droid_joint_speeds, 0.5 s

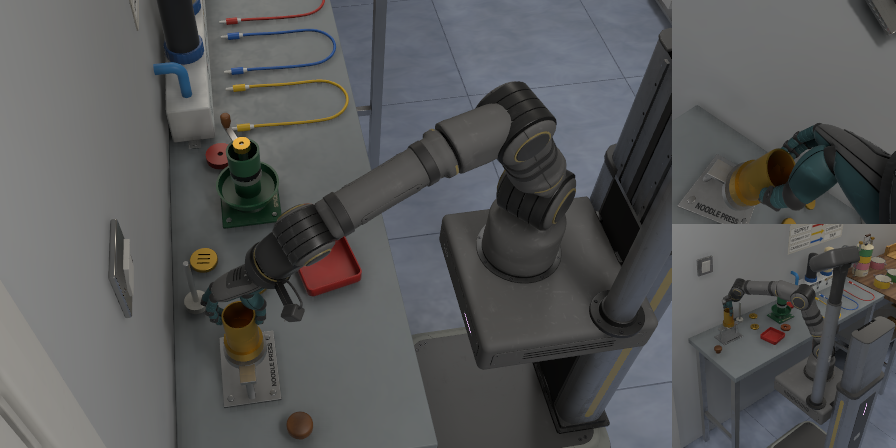R joints -41 20 -22 87 -17 45 45, 554 157 158, -2 1 -100, 97 -24 -2, 43, tips 12 11 104, 18 67 105, 3 66 105. Torso joints 465. Base. Camera 495 753 1118, -9 -61 -79, -99 16 -1

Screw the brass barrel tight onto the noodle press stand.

[-0.08, 0.55, -0.25, -0.73, 0.19, 0.90, 0.87, 0.45, -0.003, -0.021, 0.002, 0.001, 0.014, 0.001, -0.001, 0.009, 0.001, 0.000, 0.000, 0.000, 0.000]
